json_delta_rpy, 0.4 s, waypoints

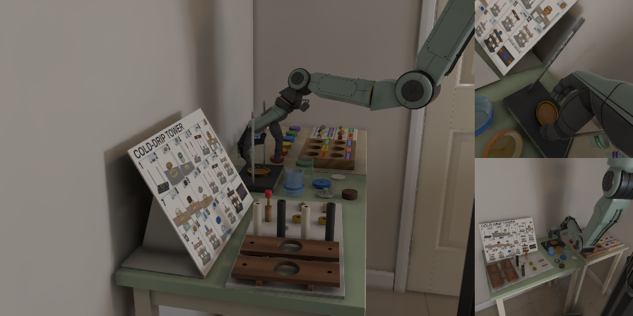R 489 -425 81, 0 0 -100, 96 -27 0, 70, tips 19 11 149, 31 100 150, 8 101 150, -14 49 80. Base. Camera 1053 879 529, -33 -89 -30, -94 35 -1

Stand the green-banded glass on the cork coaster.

{"arm": {"position": {"x": -66.2, "y": 53.6, "z": 17.0}, "rotation": {"roll": -0.2, "pitch": 0.3, "yaw": -4.6}, "thumb": {"thumb_x": 0.0, "thumb_y": 0.3, "thumb_z": 0.0}, "index": {"index_x": 0.0, "index_y": 0.2, "index_z": 0.0}, "middle": {"middle_x": 0.0, "middle_y": -0.4, "middle_z": 0.2}, "ring": {"ring_x": 0.0, "ring_y": 0.1, "ring_z": -0.1}}, "base": {"forward": -0.1, "left": 0.0, "turn_left": 0.0}}
